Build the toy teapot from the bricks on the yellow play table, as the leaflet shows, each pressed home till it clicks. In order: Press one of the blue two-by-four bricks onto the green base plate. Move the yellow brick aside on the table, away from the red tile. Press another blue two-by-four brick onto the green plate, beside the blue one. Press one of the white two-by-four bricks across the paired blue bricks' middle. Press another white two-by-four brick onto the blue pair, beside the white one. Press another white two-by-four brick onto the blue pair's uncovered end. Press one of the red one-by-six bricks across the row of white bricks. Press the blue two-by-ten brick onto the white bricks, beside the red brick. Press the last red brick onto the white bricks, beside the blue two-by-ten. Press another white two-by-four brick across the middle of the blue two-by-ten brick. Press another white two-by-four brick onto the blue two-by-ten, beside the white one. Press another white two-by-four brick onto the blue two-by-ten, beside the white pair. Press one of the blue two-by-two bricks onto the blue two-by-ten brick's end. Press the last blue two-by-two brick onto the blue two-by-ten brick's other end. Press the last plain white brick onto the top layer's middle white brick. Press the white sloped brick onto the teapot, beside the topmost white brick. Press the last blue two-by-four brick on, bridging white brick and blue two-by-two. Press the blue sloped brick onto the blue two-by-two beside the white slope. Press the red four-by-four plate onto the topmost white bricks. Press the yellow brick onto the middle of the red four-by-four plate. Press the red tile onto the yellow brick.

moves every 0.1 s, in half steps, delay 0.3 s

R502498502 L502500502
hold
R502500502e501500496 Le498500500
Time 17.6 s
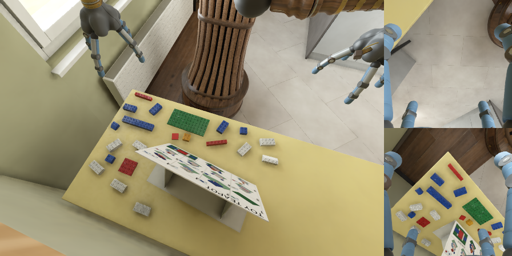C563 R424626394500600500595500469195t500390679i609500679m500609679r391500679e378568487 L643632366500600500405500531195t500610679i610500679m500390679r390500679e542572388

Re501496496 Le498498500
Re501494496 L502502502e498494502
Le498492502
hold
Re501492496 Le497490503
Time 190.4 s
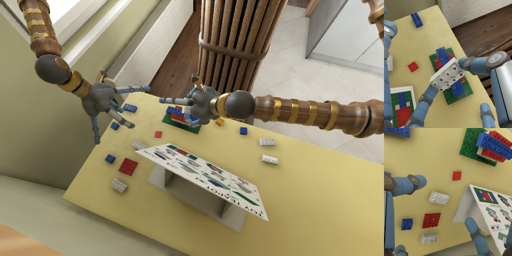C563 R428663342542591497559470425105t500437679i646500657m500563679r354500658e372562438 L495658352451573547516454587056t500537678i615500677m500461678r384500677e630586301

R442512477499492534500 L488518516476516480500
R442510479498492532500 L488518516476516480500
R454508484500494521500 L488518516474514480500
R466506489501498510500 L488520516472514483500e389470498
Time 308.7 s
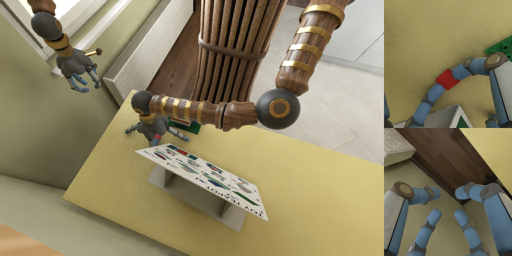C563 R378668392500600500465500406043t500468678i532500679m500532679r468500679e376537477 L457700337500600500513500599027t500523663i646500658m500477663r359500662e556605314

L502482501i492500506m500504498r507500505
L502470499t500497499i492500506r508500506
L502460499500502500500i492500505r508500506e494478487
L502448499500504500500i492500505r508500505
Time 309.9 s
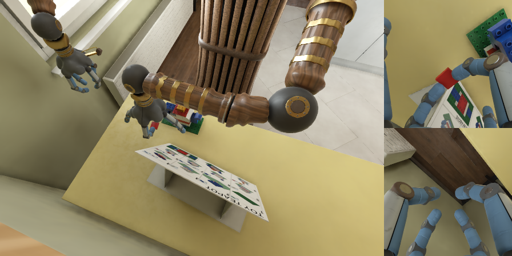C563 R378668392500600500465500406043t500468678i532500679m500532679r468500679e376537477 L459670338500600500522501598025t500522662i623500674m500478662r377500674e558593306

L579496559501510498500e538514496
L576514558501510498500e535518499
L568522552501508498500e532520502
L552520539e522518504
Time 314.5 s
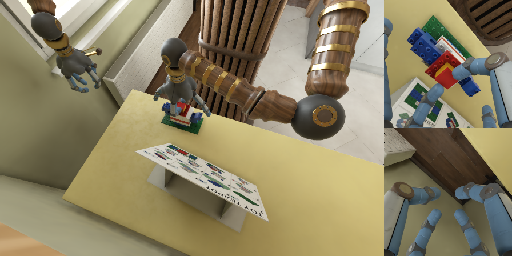C563 R378668392500600500465500406043t500468678i532500679m500532679r468500679e376538477 L487667359502600501534499594028t500524662i622500674m500476662r378500674e574597303

L565454480i513500491r488500490
L583454471i508500493r491500493e578474476
L589460469i504500496r495500496e587470478
L589464469i503500497e591472485
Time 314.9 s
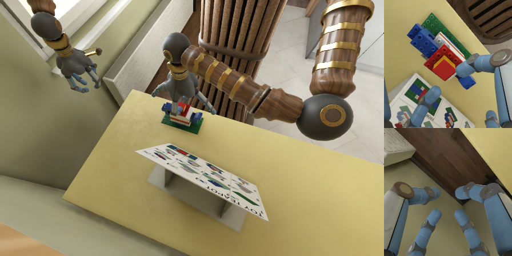C563 R378668392500600500465500406043t500468678i532500679m500532679r468500679e376537477 L490661358501600501534499594043t500532662i637500665m500469662r364500666e577594301

L589466469499500498500e593472491
L584468473r499500499e588474494
L576472475e581474498
L557478480i505500496
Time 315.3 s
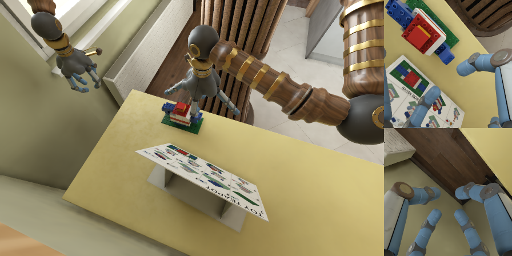C563 R378668392500600500465500406043t500468678i532500679m500532679r468500679e376537477 L509652351500600501534499594046t500533663i641500662m500467663r355500658e597588296

L538486487
L519494495i503500497
L506498498
hold
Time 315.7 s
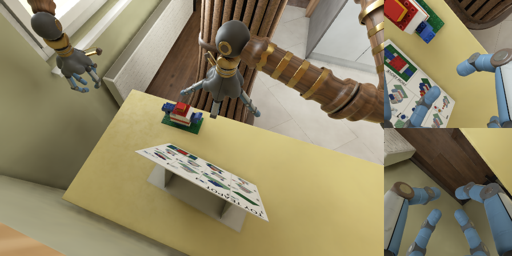C563 R378668392500600500465500406043t500468678i532500679m500532679r468500679e376537477 L524646345500600500534500594046t500533663i643500660m500467663r356500659e616583296

hold
hold
hold
hold
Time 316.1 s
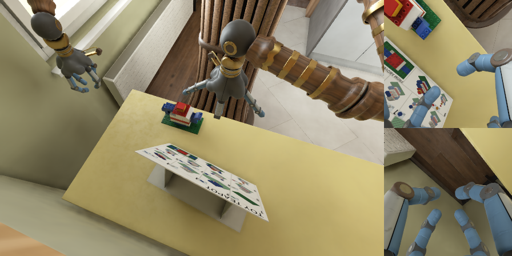C563 R378668392500600500465500406043t500468678i532500679m500532679r468500679e376538477 L526645344501600500534499594046t500533663i646500657m500467663r356500659e618582296

hold
hold
hold
hold
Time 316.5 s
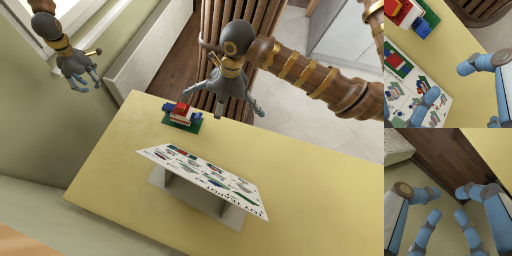C563 R378668392500600500465500406043t500468678i532500679m500532679r468500679e376538477 L527645344501600500534499594046t500533663i646500657m500467663r356500659e618582296

hold
hold
hold
hold
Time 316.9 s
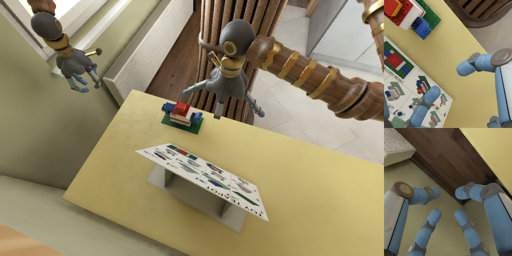C563 R378668392500600500465500406043t500468678i532500679m500532679r468500679e376538477 L527645344501600500534499594046t500533663i646500657m500467663r356500659e618582296

done
